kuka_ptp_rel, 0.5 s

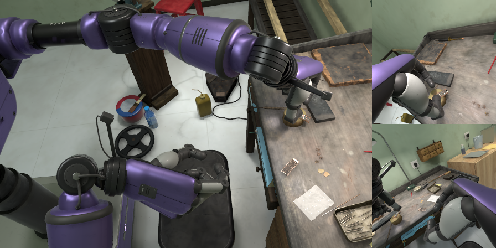R joints 64 25 -53 130 5 -101 125, 814 -83 143, 60 57 -56, 69 -72 0, 14, tips 29 53 196, 30 112 198, 11 76 130, -18 70 115, -37 69 104. L joints 105 -3 -81 37 47 -89 91, 1109 104 80, 10 -9 -99, -63 -78 1, 13, tips 29 -54 196, 30 -111 198, 11 -76 129, -17 -70 115, -37 -68 104. Torso joints 206. Camera 833 -431 808, -10 58 -81, 99 -3 -15

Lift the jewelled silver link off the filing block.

R: PTP_REL {A1 -0.20, A2 -0.18, A3 0.12, A4 0.02, A5 -0.18, A6 0.02, A7 0.38}
L: PTP_REL {A1 -0.21, A2 0.24, A3 0.00, A4 0.44, A5 -0.10, A6 -0.01, A7 0.22}
L: GRIP(13.6)
